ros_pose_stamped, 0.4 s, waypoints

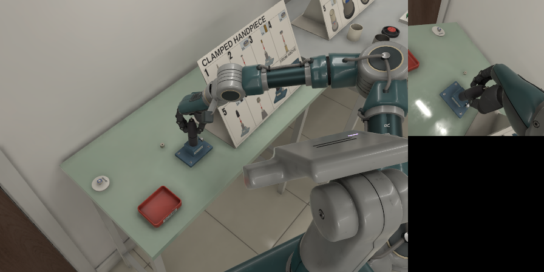R 579 -32 113, 0 -1 -100, 74 67 -1, 20, tips 14 31 124, 24 66 126, 6 67 125, -10 43 56, -22 41 51. Base. Camera -31 193 864, 59 -25 -77, -42 -91 -3
pose: {position: {x: 0.5792, y: -0.0320, z: 0.1133}, orientation: {x: 0.406, y: 0.914, z: -0.005, w: 0.002}}
gripper: {position: 0.0203}
thumb: {thumb_x: 0.0145, thumb_y: 0.0311, thumb_z: 0.1240}
index: {index_x: 0.0241, index_y: 0.0662, index_z: 0.1258}
middle: {middle_x: 0.0058, middle_y: 0.0666, middle_z: 0.1250}
ring: {ring_x: -0.0099, ring_y: 0.0429, ring_z: 0.0562}
little: {little_x: -0.0216, little_y: 0.0414, little_z: 0.0514}
base: {forward: 0.0000, left: 0.0000, turn_left: 0.000}

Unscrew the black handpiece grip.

pose: {position: {x: 0.5806, y: -0.0329, z: 0.1148}, orientation: {x: 0.096, y: 0.995, z: -0.002, w: -0.003}}
gripper: {position: 0.0061}
thumb: {thumb_x: 0.0145, thumb_y: 0.0429, thumb_z: 0.1202}
index: {index_x: 0.0227, index_y: 0.0572, index_z: 0.1235}
middle: {middle_x: 0.0056, middle_y: 0.0601, middle_z: 0.1234}
ring: {ring_x: -0.0100, ring_y: 0.0432, ring_z: 0.0561}
little: {little_x: -0.0213, little_y: 0.0414, little_z: 0.0514}
base: {forward: -0.0003, left: 0.0003, turn_left: 0.000}
